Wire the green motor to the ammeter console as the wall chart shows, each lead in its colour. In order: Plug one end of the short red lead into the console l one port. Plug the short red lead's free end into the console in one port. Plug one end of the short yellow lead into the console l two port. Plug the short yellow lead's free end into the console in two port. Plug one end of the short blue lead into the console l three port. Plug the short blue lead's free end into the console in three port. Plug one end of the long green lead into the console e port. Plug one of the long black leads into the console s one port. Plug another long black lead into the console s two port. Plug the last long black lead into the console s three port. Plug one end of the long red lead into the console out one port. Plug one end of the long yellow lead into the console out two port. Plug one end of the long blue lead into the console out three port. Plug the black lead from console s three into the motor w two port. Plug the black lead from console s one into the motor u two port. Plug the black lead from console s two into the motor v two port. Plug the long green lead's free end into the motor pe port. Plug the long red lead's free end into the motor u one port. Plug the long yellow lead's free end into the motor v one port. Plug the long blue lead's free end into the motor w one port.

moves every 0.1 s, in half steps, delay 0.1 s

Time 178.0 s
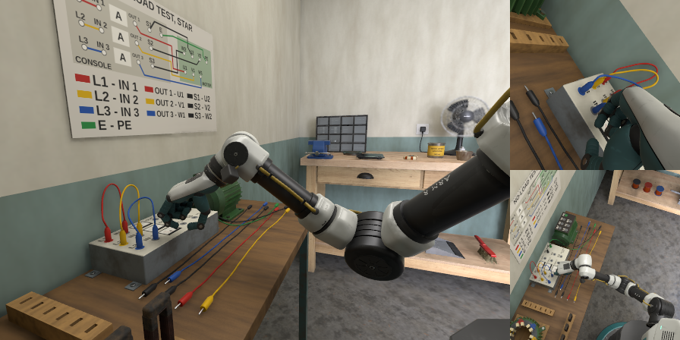C510 R460556382483598508401484494007t518531606i518563608m507544574r490540566l479539559e555555359

R509518457467516492500
R506520458465518493500
R506520460465518493500
R503518462467516494500
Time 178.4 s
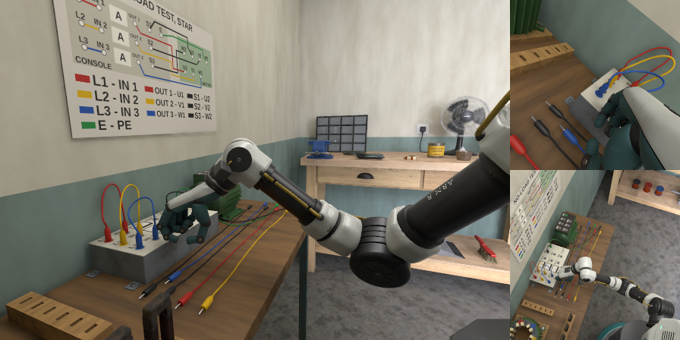C510 R462561373488598486401489510007t518531606i518563608m507544574r490540566l479539559e557557357

R501518463468516494500
R501518469474514496500
R501512478483510496500
R501504486490504498500
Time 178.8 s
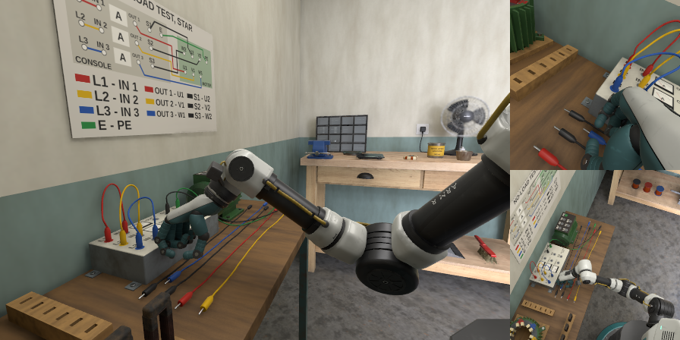C510 R462565365489593464403498524007t518531606i518563608m507544574r490540566l479539559e559559355

R500500492494502499500
hold
hold
hold
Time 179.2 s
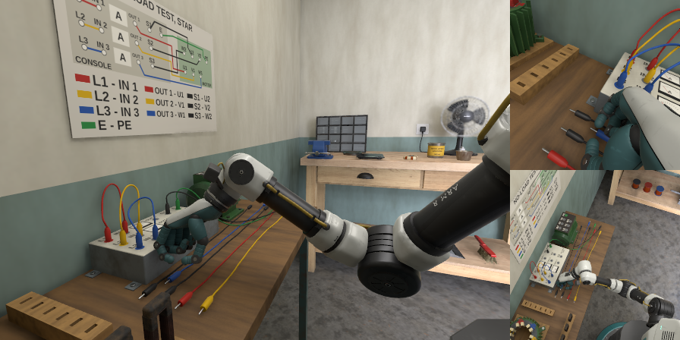C510 R462566363490591461403500525007t518531606i518563608m507544574r490540566l479539559e559560355

R500504494502500500500
R497512487502502500500
R493526478502504500500
R492532473502504500500
R493534478502504499500
